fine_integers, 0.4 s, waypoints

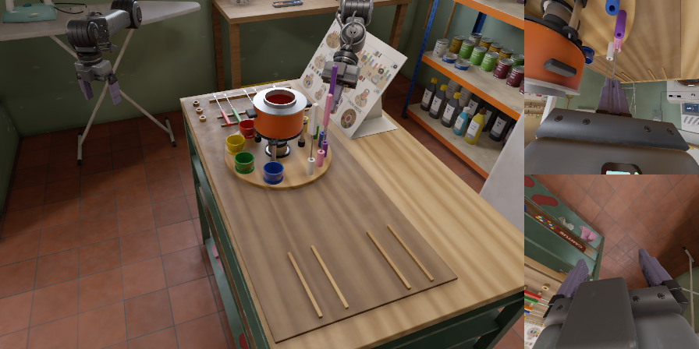R 554 -106 124, 0 0 -100, 0 -100 0, 94. L 508 616 191, 72 -10 -68, 13 99 0, 2. Base. Camera 1436 706 735, -72 -22 -65, -30 95 0
55421,-10596,12353,31415,-2,1,9400,50846,61611,19099,1520,23174,-692,247,0,0,0

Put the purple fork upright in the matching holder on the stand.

55426,-10587,12445,31417,-10,-1,9400,50655,61551,18499,1508,23231,-699,48,5,-9,2
